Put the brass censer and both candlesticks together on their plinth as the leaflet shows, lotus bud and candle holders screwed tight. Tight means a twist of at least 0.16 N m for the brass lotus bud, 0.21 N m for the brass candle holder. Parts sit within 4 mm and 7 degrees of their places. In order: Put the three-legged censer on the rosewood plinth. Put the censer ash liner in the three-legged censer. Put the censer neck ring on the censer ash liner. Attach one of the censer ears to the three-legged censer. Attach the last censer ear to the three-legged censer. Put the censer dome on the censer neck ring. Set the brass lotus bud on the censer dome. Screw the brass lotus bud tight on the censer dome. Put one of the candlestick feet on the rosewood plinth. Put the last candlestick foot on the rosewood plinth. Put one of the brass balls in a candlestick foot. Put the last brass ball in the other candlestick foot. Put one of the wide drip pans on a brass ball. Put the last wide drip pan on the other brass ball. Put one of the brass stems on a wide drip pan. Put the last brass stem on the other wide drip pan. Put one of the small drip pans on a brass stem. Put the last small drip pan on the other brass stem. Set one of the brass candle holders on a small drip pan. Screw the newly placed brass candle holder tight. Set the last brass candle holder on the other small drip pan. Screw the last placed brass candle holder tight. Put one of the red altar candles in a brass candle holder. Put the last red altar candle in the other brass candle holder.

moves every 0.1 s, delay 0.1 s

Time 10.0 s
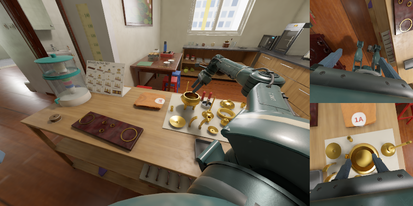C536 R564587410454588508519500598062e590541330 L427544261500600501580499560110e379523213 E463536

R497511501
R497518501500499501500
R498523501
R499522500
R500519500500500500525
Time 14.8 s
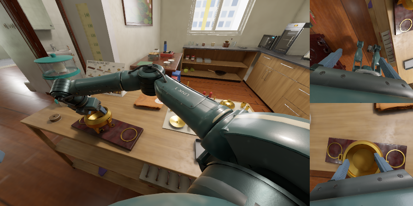C536 R424592352501589546600500497074e498535330 L427544261500600501580499560110e379523213 E463536

hold
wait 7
R500497507
R501498514500500501500
R501501515
R501503512499500500500
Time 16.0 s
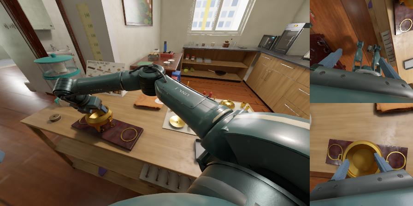C536 R424592355501589546600501497074e499536330 L427544261500600501580499560110e379523213 E463536

R500503506
R500502501
R500502498
R501502499
R500503499
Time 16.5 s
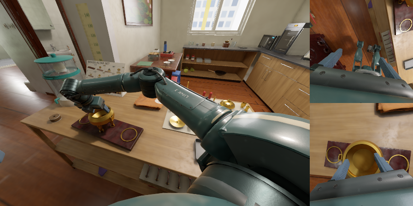C536 R424595359501589545600501497074e498538330 L427544261500600501580499560110e379523213 E463536

R500503500
R500502499
hold
hold
hold
R500501499500500500488
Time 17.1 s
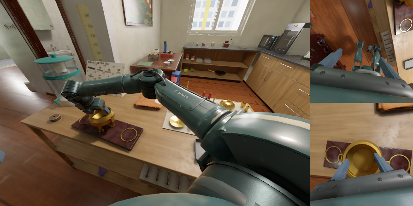C536 R424597359501589545600501497074e498539331 L427544261500600501580499560110e379523213 E463536

R500500499
hold
hold
hold
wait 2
R500492500
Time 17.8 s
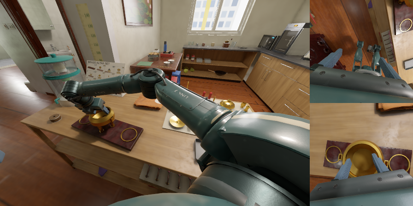C536 R424597359501589545600501497062e498539331 L427544261500600501580499560110e379523213 E463536

R500482500
R502472501
R508468503500500500474
R527477508500501500500e526483514
R545490513500502500500e544488522
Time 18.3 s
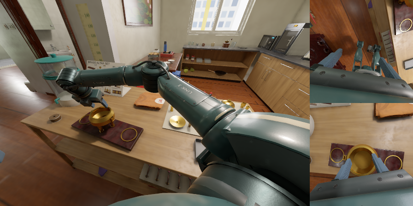C536 R427584359500589545600501497057e501533332 L427544261500600501580499560110e379523213 E463536

R555500517499502500500e552494523
R557505517499502500500
R557506517499503499500
R558506517499503499500
R558507516498502500500
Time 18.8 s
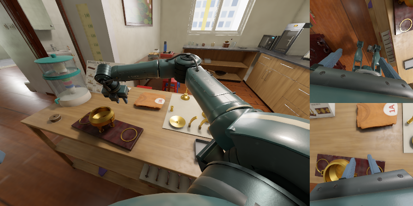C536 R457585369502589545600501493036e528530343 L427544261500600501580499560110e379523213 E463536

R557507516498502500500
R556506517499503499500
R556505517499503499500e549503494
R557506516499502500500e550503490
R556506516499502500500
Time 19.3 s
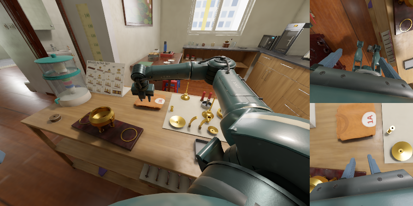C536 R488588379504590543599501489036e558533343 L427544261500600501580499560110e379523213 E463536

R556506516499503500500
R556505517
R556506517499502500500
R556506516499503499500
R556506516499503499500
